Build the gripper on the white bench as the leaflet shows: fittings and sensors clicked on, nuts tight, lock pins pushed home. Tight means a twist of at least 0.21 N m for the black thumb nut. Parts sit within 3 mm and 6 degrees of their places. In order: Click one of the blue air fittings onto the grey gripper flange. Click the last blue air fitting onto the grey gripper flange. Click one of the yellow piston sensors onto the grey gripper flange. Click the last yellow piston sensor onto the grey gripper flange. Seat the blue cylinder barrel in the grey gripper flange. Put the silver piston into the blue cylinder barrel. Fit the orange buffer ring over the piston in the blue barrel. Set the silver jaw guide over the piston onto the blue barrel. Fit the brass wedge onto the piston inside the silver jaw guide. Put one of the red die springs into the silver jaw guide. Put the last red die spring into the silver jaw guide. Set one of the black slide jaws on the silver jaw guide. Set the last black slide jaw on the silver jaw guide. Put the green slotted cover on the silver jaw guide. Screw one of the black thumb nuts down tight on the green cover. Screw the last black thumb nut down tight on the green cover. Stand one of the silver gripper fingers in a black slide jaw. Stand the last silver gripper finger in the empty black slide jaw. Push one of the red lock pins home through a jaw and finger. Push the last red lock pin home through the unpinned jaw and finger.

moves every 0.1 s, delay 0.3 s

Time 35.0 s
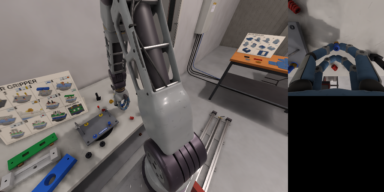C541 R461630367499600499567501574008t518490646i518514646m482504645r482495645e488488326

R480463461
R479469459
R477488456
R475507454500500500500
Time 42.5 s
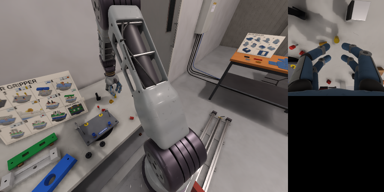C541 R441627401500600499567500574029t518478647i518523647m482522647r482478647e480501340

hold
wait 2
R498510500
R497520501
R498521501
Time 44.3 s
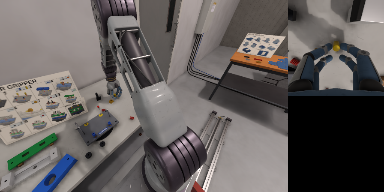C541 R440637401500600499567500574017t518484647i518518647m482516647r482483647e477507345

Ri500500499m500494500r500506500
Rm500494499r500506499
Rr500506499
Rt500506498i500492498m500494497r500506497
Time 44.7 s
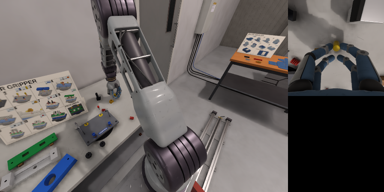C541 R440636401500600499567500574016t518485647i518517647m482509647r482489647e477507345

Rt500510496i500486495m500488494r500511494
Rt500513494i500482493m500484491r500515492
hold
Rt500512495i500483493
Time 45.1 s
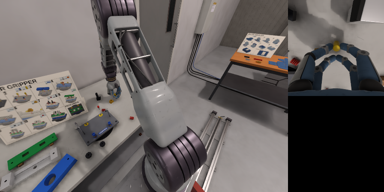C541 R440637401500600499567500574014t518486647i518517646m482506647r482493646e477507345

hold
hold
R499488498t500520490i500471485m500474484r500526484
R498477493t500530482i500457472m500461470r500539471
R496473478t500534478i500453466m500457463r500542464
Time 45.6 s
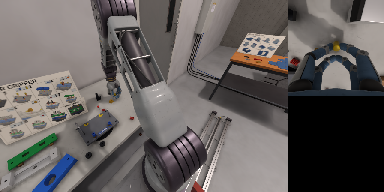C541 R440637401500600499567500574012t518488646i518516646m482505646r482494646e477507345

R493478463r500542465
R490481454m500458464
R490485452
R489487451
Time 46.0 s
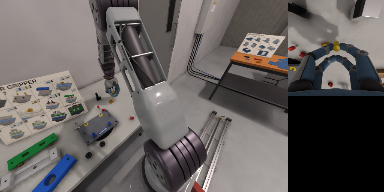C541 R439628395500600499567500574010t518488646i518515646m482504645r482495645e478502340

R489487451
R490487451
R490487452
R490492453500500501500
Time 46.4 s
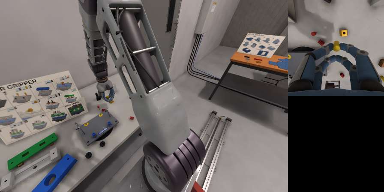C541 R435622375500600500567500574010t518489646i518515646m482504645r482495645e478492326

R490500456
R493511469
R497519484
R499516495
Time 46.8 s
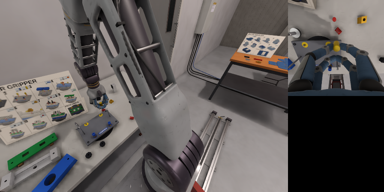C541 R431618355500600500567500574010t518489646i518515646m482504645r482495645e479486313

R500508498
hold
hold
hold
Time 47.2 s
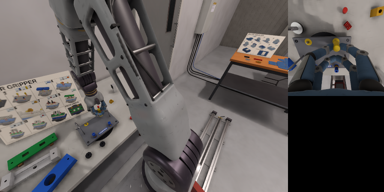C541 R430623349500600500567500574010t518489646i518515646m482504645r482495645e476486312

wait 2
R499501499501500500500
R499503498502500500500
R499504498
R500504500
R500504500
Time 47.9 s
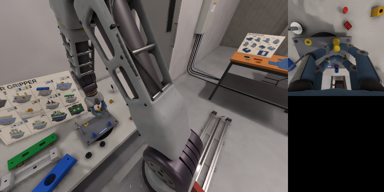C541 R430624349499600500567500574010t518489646i518515646m482504645r482495645e476487312

R500504500
R500505500
R500506500
R500509500
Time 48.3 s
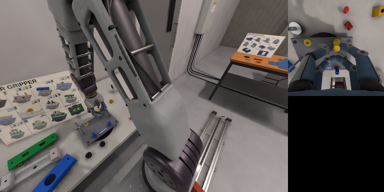C541 R429626348499600502567499574010t518489646i518515646m482504645r482495645e475487312

R500511500
R500510500
R500512499
R500511499
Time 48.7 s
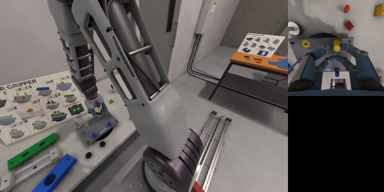C541 R429628348499600502567499574010t518489646i518515646m482504645r482495645e473488313

hold
hold
hold
hold
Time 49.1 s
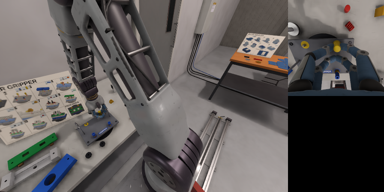C541 R429629349498600503567499574010t518490645i518516645m482504645r482495645e472489313

hold
hold
R500510500
R499510500
hold
hold
R499510500
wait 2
R499506500
R499503500
R499499500
R499496500
hold
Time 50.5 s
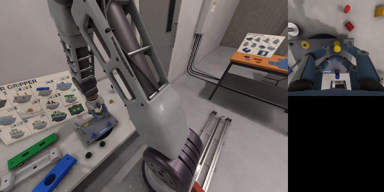C541 R429629348499600503567499574010t518490645i518516645m482504645r482495645e473489313

R498497500
hold
hold
Rt500517491i500473487m500475485r500524486
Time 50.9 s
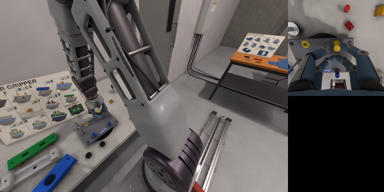C541 R429628348500600502567499574010t518490645i518516646m482504645r482495645e473488313

Rt500499500i500499500m500499500r500501500
Ri500500501m500501500r500499500
Rt500499500i500500499
Ri500499499m500500499r500500499
Rt500499500i500499499
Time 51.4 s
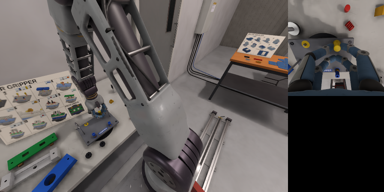C541 R429628348500600501567499574013t518488646i518518646m482505646r482493646e473489313

Rt500495500i500502499m500504500r500496500
Rt500492500i500505499m500510500r500490500
Rt500494501i500506500m500512501r500489501
Ri500504500m500510501
Rt500499501i500500501m500506501
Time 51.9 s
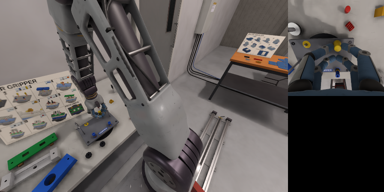C541 R429628348499600502567499574018t518487645i518520647m482507646r482492645e473488313

Ri500498500
R500493500t500497500i500500501m500504500r500496500
R501481500i500499500
R501466500
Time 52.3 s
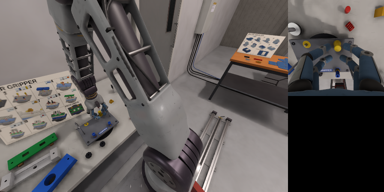C541 R429628348499600502567499574029t518481646i518525646m482518646r482481646e473488313

R502454501i500498500
R513457505
R531474512
R545492517
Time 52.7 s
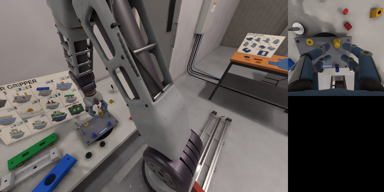C541 R429620348499600502567499574030t518478646i518524647m482522647r482478646e477485309

R551502519
R552507520
R553509520
R553509520
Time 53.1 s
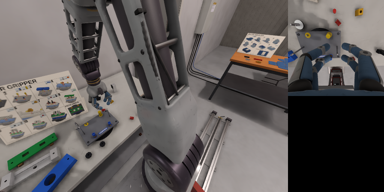C541 R440608353499600502567499574029t518478646i518523647m482522647r482477646e489479305

R552509520500500499500
R552509520
R553509520
R553508520500500499500
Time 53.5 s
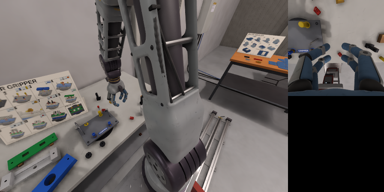C541 R462611361499600501567500574029t518478646i518523647m482522647r482477646e498478308

R552508521
R552508521500500499500
R553509520
R553509520
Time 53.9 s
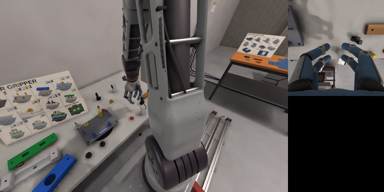C541 R484615370499600501567500574029t518478646i518523647m482522647r482477646e505479313

R552508520500500499500
R551509520
R551510520
R542515517500500499500
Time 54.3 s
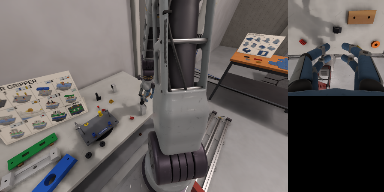C541 R506618378499600500567501574029t518478646i518523647m482522647r482477646e513481320

R527522510
R512521505
R504511502500500499500
hold
